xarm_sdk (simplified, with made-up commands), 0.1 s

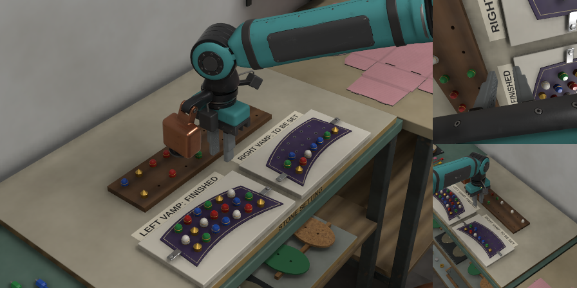R 496 379 875, 0 -1 -100, -94 -33 0, 26. Camera -405 901 1648, 70 -40 -59, -51 -86 -3
arm.set_servo_cartesian([495.8, 378.8, 875.0, 179.8, -0.2, -70.6])
arm.set_gripper_position(201)

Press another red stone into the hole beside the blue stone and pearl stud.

arm.set_servo_cartesian([519.9, 442.7, 872.1, 180.0, 0.1, -70.6])
